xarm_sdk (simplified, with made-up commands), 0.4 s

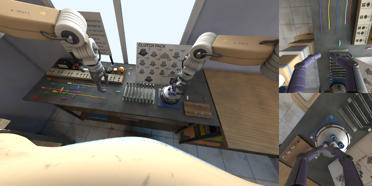R 445 -177 926, 0 0 -100, 73 68 0, 5, tips 0 -11 145, 0 11 146. L 373 249 991, 0 0 -100, 100 0 0, 23, tips 0 20 146, 0 -20 147. Base. Head 8 57. Camera 88 11 1426, 53 8 -84, 14 -99 0
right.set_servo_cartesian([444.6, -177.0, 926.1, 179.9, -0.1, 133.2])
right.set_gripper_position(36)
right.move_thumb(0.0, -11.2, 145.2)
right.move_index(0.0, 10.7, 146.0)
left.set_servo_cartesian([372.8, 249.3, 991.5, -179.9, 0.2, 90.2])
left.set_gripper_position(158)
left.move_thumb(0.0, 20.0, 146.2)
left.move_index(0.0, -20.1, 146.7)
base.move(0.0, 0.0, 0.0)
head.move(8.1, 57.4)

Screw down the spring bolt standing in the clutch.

right.set_servo_cartesian([445.3, -177.6, 926.6, 180.3, -0.2, 90.1])
right.set_gripper_position(0)
right.move_thumb(0.0, -3.1, 142.2)
right.move_index(0.0, -1.2, 141.0)
left.set_servo_cartesian([372.7, 249.1, 991.5, -179.9, 0.1, 90.2])
left.move_thumb(0.0, 20.1, 146.3)
left.move_index(0.0, -20.2, 146.7)
